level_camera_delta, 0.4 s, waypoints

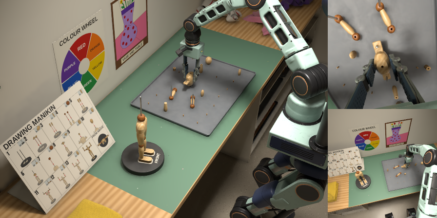R 129 1267 1702, 0 100 1, -86 0 52, 36. Base. Camera 1339, 0 65 76, 100 0 0

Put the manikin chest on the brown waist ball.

R456402400500492500490
